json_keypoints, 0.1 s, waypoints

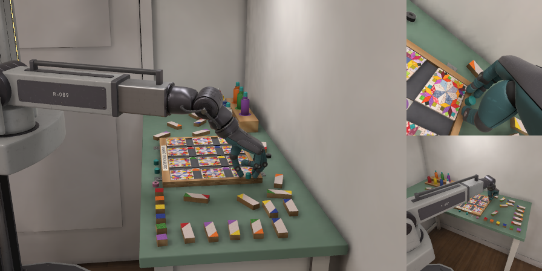R 741 1 33, 0 0 -100, 98 21 0, 23, tips 15 29 122, 24 66 123, 6 66 123, -9 31 79, -18 33 71. Base. Camera 814 -1173 557, -16 93 -34, 99 17 0
{"arm": {"points": [741.6, 1.5, 153.4, 720.5, -3.2, 33.5, 762.2, 5.5, 33.4], "thumb": [15.2, 28.6, 121.7], "index": [23.6, 66.2, 123.4], "middle": [6.4, 66.2, 123.1], "ring": [-8.7, 31.3, 78.6], "little": [-18.4, 32.6, 70.6]}, "base": [0.0, 0.0, 0.000]}

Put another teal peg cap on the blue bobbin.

{"arm": {"points": [741.5, 2.0, 153.5, 725.9, -2.1, 33.5, 756.8, 4.3, 33.4], "thumb": [15.2, 33.6, 121.7], "index": [23.6, 59.2, 122.4], "middle": [6.4, 60.2, 123.1], "ring": [-8.7, 31.2, 78.2], "little": [-18.2, 32.8, 71.2]}, "base": [-0.1, 0.5, 0.000]}
